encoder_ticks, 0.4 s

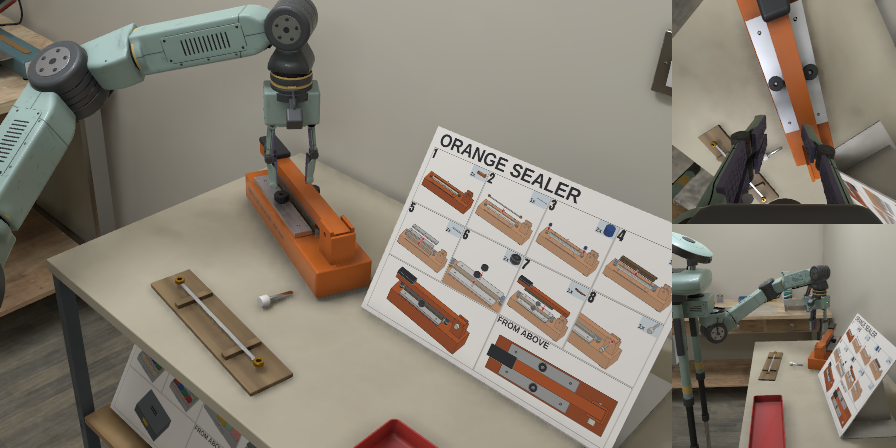R joints -30 118 78 79 63 105 75, 729 -146 995, 0 -1 -100, 75 -66 0, 45. Torso joints 531. Base. Camera -86 -970 1630, 63 56 -53, 68 -73 3
1711,3396,2932,2951,2764,3248,2896,45,531,0,0,2048

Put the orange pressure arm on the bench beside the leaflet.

1739,3403,2978,2849,2778,3256,2814,45,531,0,0,2048
